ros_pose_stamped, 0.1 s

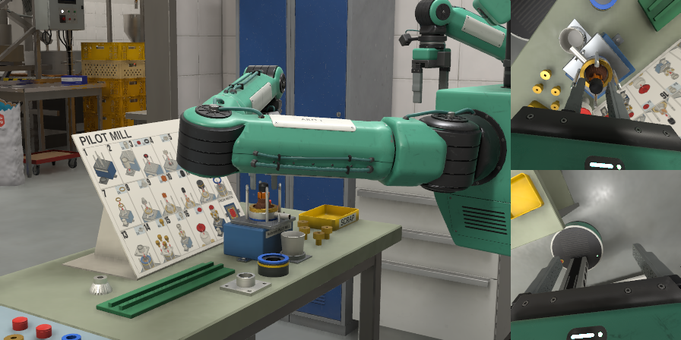R 417 -284 304, 0 0 -100, 0 -100 0, 110. L 481 262 150, 0 0 -100, 69 72 0, 32. Camera -549 1366 440, 68 -71 -17, -72 -69 0
right_pose: {position: {x: 0.4173, y: -0.2840, z: 0.3038}, orientation: {x: 1.000, y: 0.000, z: -0.001, w: 0.000}}
right_gripper: {position: 0.1100}
left_pose: {position: {x: 0.4805, y: 0.2616, z: 0.1496}, orientation: {x: 0.373, y: 0.928, z: -0.002, w: 0.000}}
left_gripper: {position: 0.0324}

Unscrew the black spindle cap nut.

right_pose: {position: {x: 0.4174, y: -0.2840, z: 0.3038}, orientation: {x: 1.000, y: 0.000, z: 0.000, w: 0.000}}
left_pose: {position: {x: 0.4802, y: 0.2616, z: 0.1498}, orientation: {x: 0.274, y: 0.962, z: -0.003, w: 0.000}}
left_gripper: {position: 0.0004}
